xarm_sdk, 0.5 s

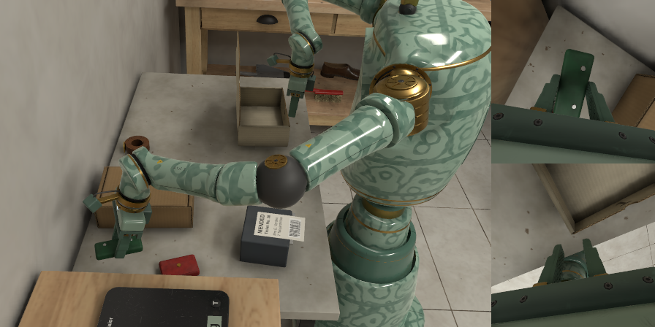R 304 -100 136, 5 0 -100, 0 -100 0, 30. L 601 468 85, 27 16 -95, 51 -86 0, 41. Base. Camera 213 1125 911, 14 -77 -63, -98 -21 5
right.set_servo_cartesian([303.6, -100.3, 136.3, 179.9, -2.9, 0.1])
right.set_gripper_position(233)
left.set_servo_cartesian([601.5, 467.9, 85.0, 179.9, -18.0, 30.5])
left.set_gripper_position(314)
base.move(0.0, 0.0, 0.0)

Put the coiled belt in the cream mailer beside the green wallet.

right.set_servo_cartesian([303.8, -100.3, 136.1, 179.9, -2.9, 0.1])
left.set_servo_cartesian([539.9, 373.8, 106.8, 178.4, -17.4, -3.3])
left.set_gripper_position(270)
base.move(0.0, -0.1, 0.0)
